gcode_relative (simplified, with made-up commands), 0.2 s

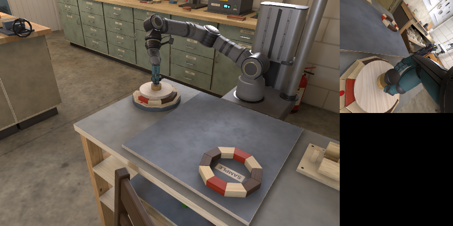R 444 -270 106, 0 0 -100, 76 65 0, 50, tips 13 8 105, 17 71 105, 3 70 105. Base. Camera 1136 350 535, -66 -52 -55, -63 78 1

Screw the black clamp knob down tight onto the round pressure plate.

G91 G1 X-0.1 Y-0.2 Z0.2 A-0.3 B-0.2 C12.9 S50.9
